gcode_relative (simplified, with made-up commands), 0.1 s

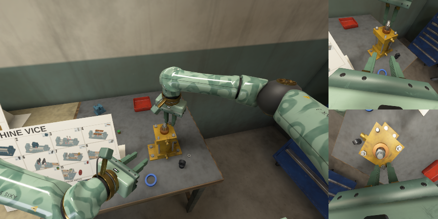R 511 -130 168, 0 1 -100, 64 77 1, 21. L 366 15 174, 62 -62 -49, -70 -71 0, 36. Base. Head -13 44. Camera 127 -18 621, 71 -16 -69, -22 -98 0

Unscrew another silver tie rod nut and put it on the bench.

T1 G91 G1 X0.0 Y0.0 Z0.0 A0.0 B0.0 C0.0 S7.1
